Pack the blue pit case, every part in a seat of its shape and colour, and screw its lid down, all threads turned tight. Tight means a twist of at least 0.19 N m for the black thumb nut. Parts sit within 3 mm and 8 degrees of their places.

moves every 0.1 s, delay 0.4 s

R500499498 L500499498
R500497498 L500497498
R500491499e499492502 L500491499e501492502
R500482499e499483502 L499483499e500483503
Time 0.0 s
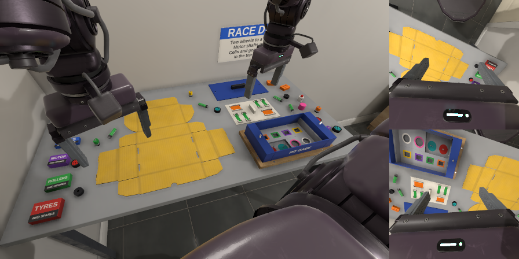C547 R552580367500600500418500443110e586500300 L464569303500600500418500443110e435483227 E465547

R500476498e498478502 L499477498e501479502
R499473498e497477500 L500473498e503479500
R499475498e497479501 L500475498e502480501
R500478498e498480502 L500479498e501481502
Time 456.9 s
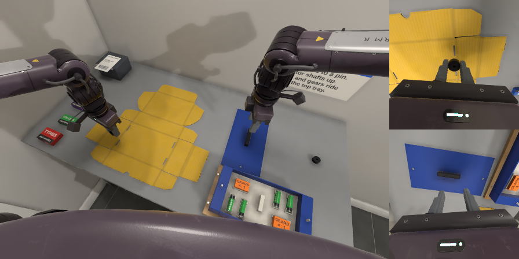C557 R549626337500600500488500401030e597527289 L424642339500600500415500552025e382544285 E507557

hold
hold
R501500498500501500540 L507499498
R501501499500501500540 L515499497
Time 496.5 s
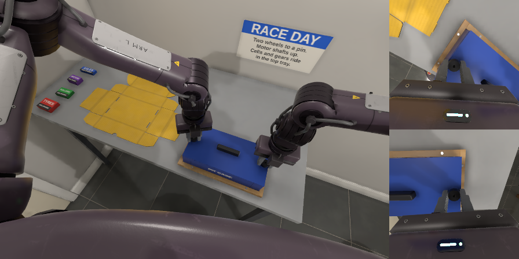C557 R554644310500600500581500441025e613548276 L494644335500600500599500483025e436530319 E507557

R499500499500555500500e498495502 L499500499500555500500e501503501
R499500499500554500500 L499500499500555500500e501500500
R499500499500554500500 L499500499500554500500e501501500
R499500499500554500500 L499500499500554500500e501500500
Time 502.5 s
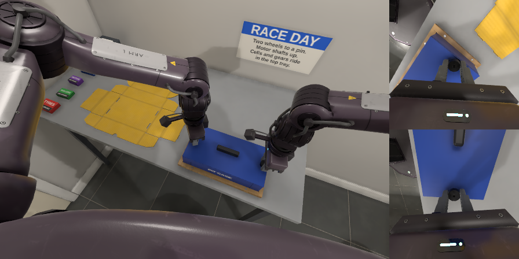C557 R558645307500600500543500590024e616545274 L498645331500600499498501600025e435540317 E507557

R499499499501554500500 L499499499500554500500
R499499499500554500500 L499499499500554500500e506494499
R499499499500555500500 L499500499500554500500
R499499499500555500500 L499500499500554500500e502499500
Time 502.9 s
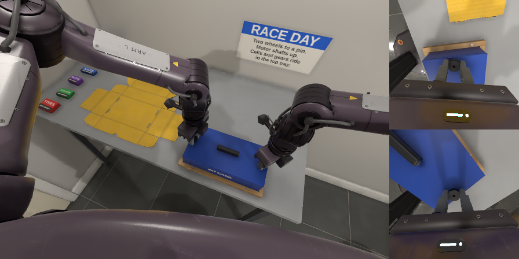C557 R558644307500600499596500529024e616547273 L498644331500600499572501569025e439533316 E507557

R499499499500554500500 L499500499500555500500e499503501
R500499499500554500500 L499500499500555500500e501501500
R500500499500554500500e500503500 L499500499500554500500e501501500
R500500499500554500500e499497502 L499500499500554500500e500500500
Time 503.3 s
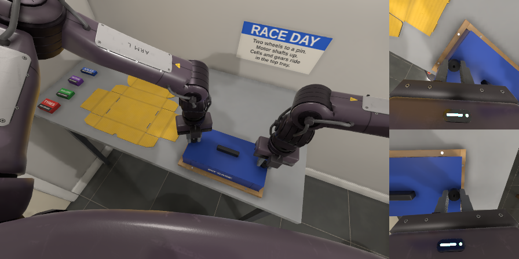C557 R558645307500600500586500449024e617550272 L498645331499600500600500494025e441530316 E507557

R500500499500555500500e498495502 L499500499500554500500e500502501
R500500499500555500500 L499500499500554500500e499502501
R500500499500554500500 L499500499500554500500e501499500
R500500499500554500500e500503501 L499500499500555500500e500501500
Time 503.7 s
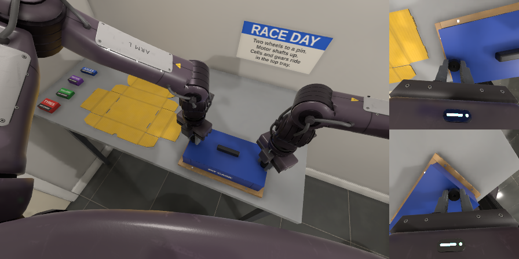C557 R558644307500600500522500402024e617550272 L499644331499600500563500422025e441530315 E507557

R500500499500554500500e498496502 L499500499500555500500e501501500
R500500499500554500500 L499500499500554500500e501500500
R500500498500555500500 L499500499500554500500
R500500498500555500500 L499500499500554500500
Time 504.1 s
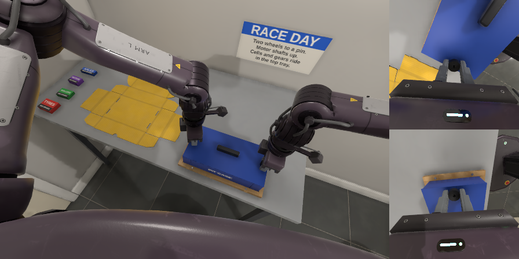C557 R558645307500600500443500418024e617551272 L499645331500600500485500401025e441530316 E507557

R499500498500550500510e498503502 L499500500500550500510
R499500498500530500500 L499500500500531500500
L499500500500509500500
R499500499500498500500 L499499499500497500500
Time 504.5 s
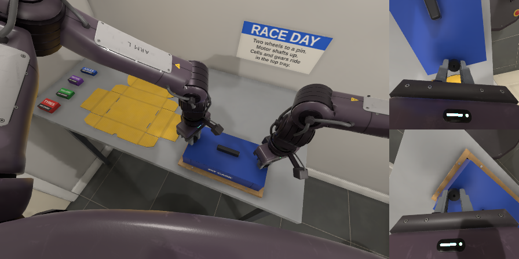C557 R558645307500600500401500487024e618552272 L499645331500600500417500444025e443527315 E507557

R499499500500490500500 L499499498500491500500
R499498499500473500500 L499499499500473500500
R499499499500456500500 L500499499500455500500
R499499499500448500500e498495503 L499500499500447500500
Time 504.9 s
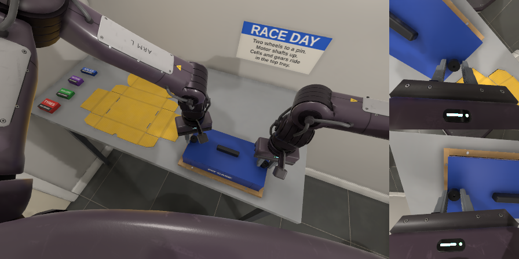C557 R558645307500600500403500524034e617552272 L498645332500600500403500477035e444525314 E507557

R499499499500446500500 L499500499500446500500
R499499500501446500500 L499499500500446500500
R499500499501447500500e496495504 L499499499500446500500
R499499499500447499500 L499500499501446500500
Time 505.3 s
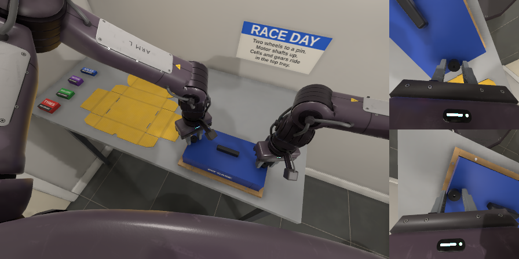C557 R558645307500600500406499466034e617550272 L498645331500600500432500427035e440530316 E507557

R499499499500446500500 L499500499500447500500
R499499499500447500500e499493502 L499499499500447500500
R500499499500447500500 L499499499500446500500
R499499499500446500500 L499500499500446500500
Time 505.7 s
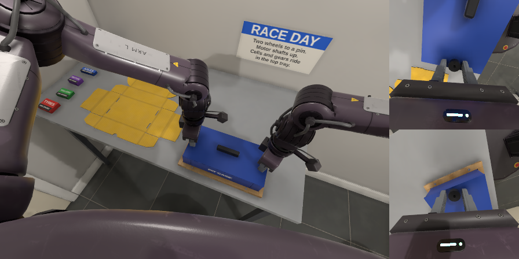C557 R558645307500600500461500408034e617548273 L499645331500600500508500400035e436537317 E507557

R499500499501447500500e496494504 L499500499500446500500e497512500
R499499499501447500500 L499499499500446500500
R499499499500447500500 L499499499500446500500e499510500
R499499499500447500500 L499499499500446500500e502502500
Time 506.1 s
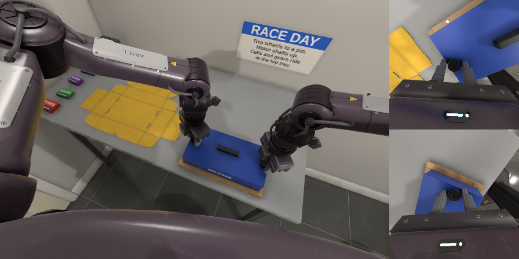C557 R558645307500600499540500408034e616546273 L498645331500600500578500438035e433544317 E507557

R500499499500446500500 L500500499500447500500e503502500
R500499499500446500500 L500500499500447500500e502500500
R499499500500451500481 L499499499500450500481
R499499499500470500500e495494505 L499498499500470500500
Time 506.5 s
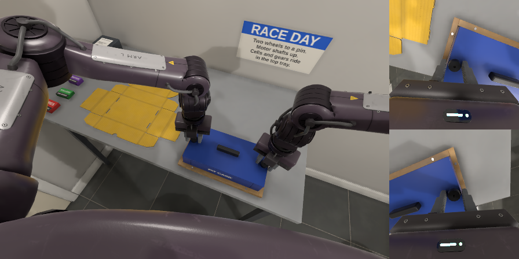C557 R558644307500600500594500466034e615542274 L498644331500600499599500515035e432547317 E507557

R499499499501491500500
R499500499501503500500 L499500499500502500500
R500500498500510500500 L499500499501509500500
R500500498500526500500 L499500499501527500500
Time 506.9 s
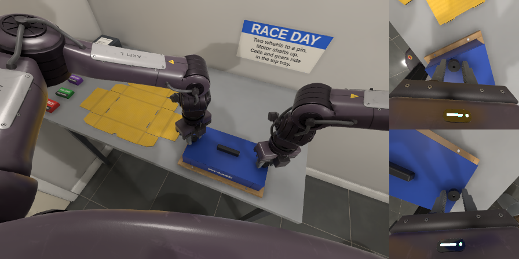C557 R554644310500600499595500531034e610540279 L494644335500600499568500573035e427548321 E507557

R500500498500543500500 L499500499500544500500
R500500498499552500500 L499500499500552500500e508486500
R499500498499553500500 L499500499500553500500
R499500499500552500500e500504501 L499500499500553500500
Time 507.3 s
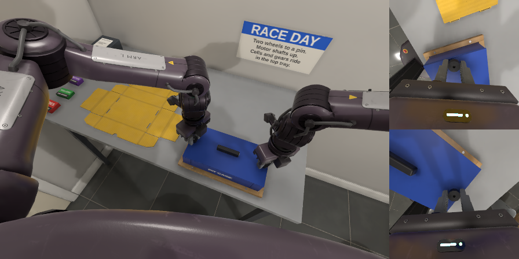C557 R558644307500600500599500513025e615541274 L498645331500600500581500559026e432547317 E507557

R499500499500552500500 L499500499501553500500
R499500499500553500500 L499500499501553500500
R499500499500553500500 L499500499500553500500
R499500499500552500500e499507501 L499500499500553500500
